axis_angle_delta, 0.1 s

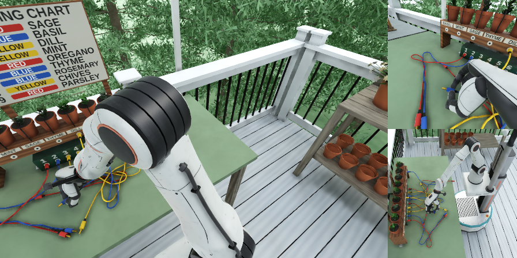R 537 355 32, -17 42 -89, 96 28 -5, 0, tips 24 51 154, 26 79 157, 9 64 90, -14 61 80, -31 60 73. Base. Head -33 44. Camera 10 113 721, 61 -39 -69, -54 -84 0

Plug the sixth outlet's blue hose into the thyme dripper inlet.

position: 0.0 -0.1 1.0; rotation: -0.18 0.46 -0.87 5.1; thumb: 0.2 1.8 -0.9; index: 0.4 -1.8 -1.0; middle: 0.0 0.0 0.0; ring: 0.0 0.1 0.0; little: 0.0 0.0 0.0
base: 0.0 0.0 0.0
